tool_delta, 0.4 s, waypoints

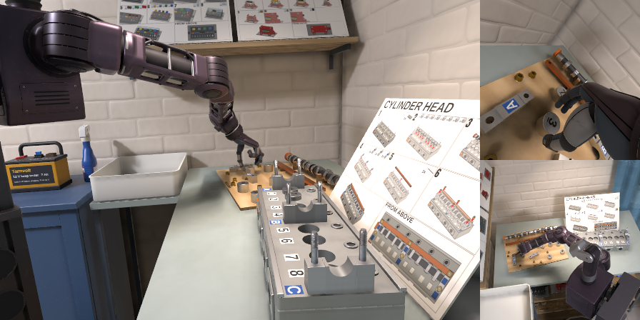R 20 244 1090, 1 100 0, 94 -1 33, 45, tips 13 11 104, 20 68 105, 5 68 105, -8 34 55, -18 33 50. Base. Camera 294, -1 21 98, 100 5 0

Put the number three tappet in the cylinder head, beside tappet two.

R501500514501500499499t500500500i500500500m500501500r500500500l500500500 B500500500
